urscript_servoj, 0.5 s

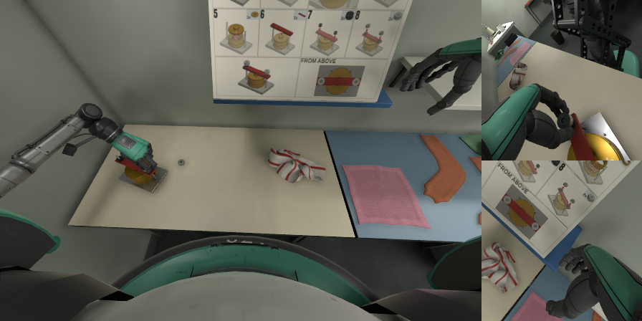R joints 12 61 19 119 69 -93 9, 419 -378 1193, 0 1 -100, 98 18 0, 65, tips 15 7 124, 21 86 126, 4 86 125, -13 87 122, -28 89 109. L joints 28 55 -33 74 96 -91 -108, 394 361 894, 0 0 -100, 32 95 0, 23, tips 17 -27 125, 25 -65 126, 7 -66 125, -10 -43 56, -22 -42 51. Torso joints 384. Base. Head 2 55. Camera 79 3 1430, 55 2 -83, 4 -100 0
servoj([0.2145, 1.0668, 0.3351, 2.0746, 1.2094, -1.6211, 0.1595]) # right
rq_move(83) # right
set_thumb([0.015, 0.007, 0.124]) # right
set_index([0.021, 0.086, 0.126]) # right
set_middle([0.004, 0.086, 0.125]) # right
set_ring([-0.013, 0.087, 0.122]) # right
set_little([-0.028, 0.089, 0.109]) # right
servoj([0.4822, 0.9591, -0.5723, 1.2834, 1.6730, -1.5902, -1.8804]) # left
rq_move(193) # left
set_thumb([0.017, -0.027, 0.125]) # left
set_index([0.025, -0.065, 0.126]) # left
set_middle([0.007, -0.066, 0.125]) # left
set_ring([-0.010, -0.043, 0.056]) # left
set_little([-0.022, -0.042, 0.051]) # left
set_torso([0.384])
set_base([0.000, 0.000, 0.0000])
set_head([0.0380, 0.9675])

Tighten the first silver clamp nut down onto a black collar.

servoj([0.2153, 1.0669, 0.3325, 2.0718, 1.2087, -1.6193, 0.1581]) # right
set_thumb([0.015, 0.006, 0.124]) # right
set_little([-0.028, 0.089, 0.110]) # right
servoj([-0.0507, 1.2922, -0.3627, 1.7252, 1.7143, -0.7148, -0.8711]) # left
rq_move(173) # left
set_thumb([0.017, -0.023, 0.124]) # left
set_index([0.025, -0.069, 0.126]) # left
set_middle([0.007, -0.069, 0.125]) # left
set_little([-0.021, -0.041, 0.052]) # left
set_base([0.000, 0.000, 0.0002])
